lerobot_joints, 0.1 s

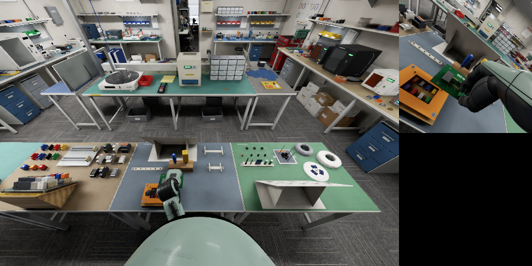R joints -28 -11 128 -16 -82 24, 458 155 202, 2 1 -100, 100 2 2, 8, tips 20 39 148, 30 67 150, 8 66 150, -13 52 67. Torso joints 800. Base. Head 0 45. Camera 111 0 983, 71 0 -71, 0 -100 0
{"j1.pos": -27.7, "j2.pos": -10.6, "j3.pos": 127.5, "j4.pos": -16.1, "j5.pos": -82.1, "j6.pos": 24.0, "grip.pos": 7, "thumb_x.pos": 19.6, "thumb_y.pos": 39.5, "thumb_z.pos": 148.2, "index_x.pos": 30.2, "index_y.pos": 67.0, "index_z.pos": 150.4, "middle_x.pos": 7.6, "middle_y.pos": 66.5, "middle_z.pos": 150.2, "ring_x.pos": -13.5, "ring_y.pos": 51.7, "ring_z.pos": 67.1, "t1.pos": 800.2, "forward.pos": 0.0, "left.pos": 0.0, "turn_left.pos": 0.0, "pan.pos": 0.1, "tilt.pos": 45.0}

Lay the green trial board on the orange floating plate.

{"j1.pos": -36.3, "j2.pos": -9.9, "j3.pos": 123.9, "j4.pos": -20.0, "j5.pos": -81.1, "j6.pos": 32.5, "grip.pos": 0, "thumb_x.pos": 21.7, "thumb_y.pos": 63.6, "thumb_z.pos": 139.7, "index_x.pos": 28.0, "index_y.pos": 54.8, "index_z.pos": 145.9, "middle_x.pos": 6.9, "middle_y.pos": 54.6, "middle_z.pos": 144.6, "ring_x.pos": -13.4, "ring_y.pos": 51.8, "ring_z.pos": 67.0, "t1.pos": 800.2, "forward.pos": 0.2, "left.pos": 0.0, "turn_left.pos": 0.0, "pan.pos": 0.1, "tilt.pos": 45.1}
